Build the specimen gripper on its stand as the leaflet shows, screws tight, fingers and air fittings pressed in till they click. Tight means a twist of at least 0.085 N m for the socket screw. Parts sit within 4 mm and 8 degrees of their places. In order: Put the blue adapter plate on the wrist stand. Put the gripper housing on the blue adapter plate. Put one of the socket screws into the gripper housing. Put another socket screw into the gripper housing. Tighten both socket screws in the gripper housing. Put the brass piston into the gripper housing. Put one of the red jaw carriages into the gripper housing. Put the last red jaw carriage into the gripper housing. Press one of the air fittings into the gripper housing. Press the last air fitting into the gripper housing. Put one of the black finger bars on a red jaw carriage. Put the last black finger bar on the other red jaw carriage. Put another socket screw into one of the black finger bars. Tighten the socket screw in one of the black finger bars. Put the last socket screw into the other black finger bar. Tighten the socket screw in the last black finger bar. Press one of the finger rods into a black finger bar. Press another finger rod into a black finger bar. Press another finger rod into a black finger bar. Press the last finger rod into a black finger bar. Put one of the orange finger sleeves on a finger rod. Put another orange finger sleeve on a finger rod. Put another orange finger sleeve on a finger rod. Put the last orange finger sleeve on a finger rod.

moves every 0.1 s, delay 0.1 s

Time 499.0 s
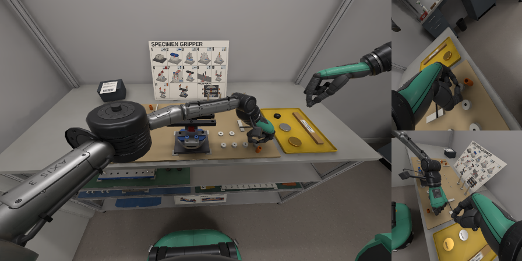C548 R593562337476594476426499567000t510546623i521548623m506544568r490541560l478541554e625525252 L563607331503600500400503495000t517466606i519444608m506456574r490460566l479461559e465547292 E497540

Lt501495498i501505498m500500497r500500497
Lm500500497r500500497l501499498
Lm500500497r500500497l500500498
Lm500500497r500500497l500500498
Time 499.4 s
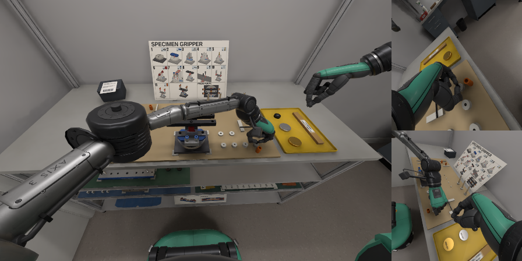C548 R593562337476594476426499567000t510546623i521548623m506544568r490541560l478541554e625525252 L563607331503600500400503495000t518465606i519445607m507456569r490460562l479460556e465547292 E497540

Lm500500497l500500498
L500496500m500500497r500499497l500499498
L499492500
L499490500m500499497l500499498
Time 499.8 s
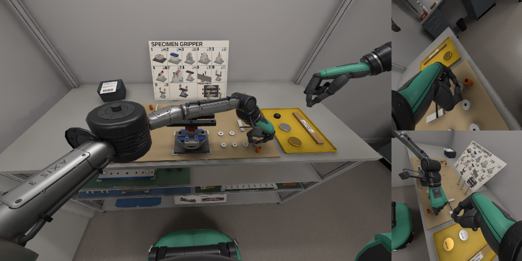C548 R593562337476594476426499567000t510546623i521548623m506544568r490541560l478541554e625525252 L563607330503600500400503495000t518465606i519445607m507456566r490460559l479460553e465547292 E497540

L500490499
L500489499r499499499l500499499
L500488500
L500492500
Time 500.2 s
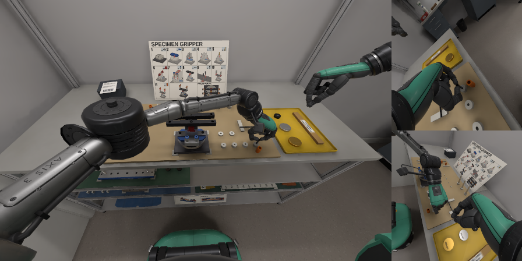C548 R593562337476594476426499567000t510546623i521548623m506544568r490541560l478541554e625525252 L563602330503600500400503495000t518465606i519445607m507455563r490459557l478459551e464545292 E497540

Lr500498499
L500499500
hold
L500498499
R500500500500501500500 L500490499
